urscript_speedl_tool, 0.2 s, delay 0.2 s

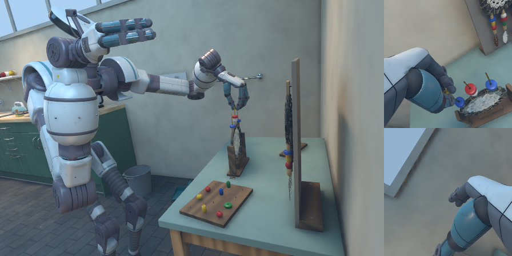R -98 -94 598, 99 -3 14, 15 9 -99, 119, tips 21 -14 152, 30 130 154, 6 130 155. L 183 209 1100, 0 100 0, -91 0 42, 3, tips 22 -47 153, 33 -67 154, 9 -73 154. Base. Camera 501, -3 25 97, 99 13 0

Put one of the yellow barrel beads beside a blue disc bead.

speedl(in_tool([0.000, 0.000, 0.000, 0.00, 0.00, 0.00]), a=5) # right
rq_move(0) # right
set_thumb([0.000, 0.000, 0.000]) # right
set_index([0.000, 0.000, 0.000]) # right
set_middle([0.000, 0.000, 0.000]) # right
speedl(in_tool([0.001, -0.001, 0.026, 0.00, 0.00, 0.00]), a=5) # left
rq_move(255) # left
set_thumb([0.000, 0.000, 0.000]) # left
set_index([0.000, 0.000, 0.000]) # left
set_middle([0.000, 0.000, 0.000]) # left
set_base([0.000, 0.000, 0.00])
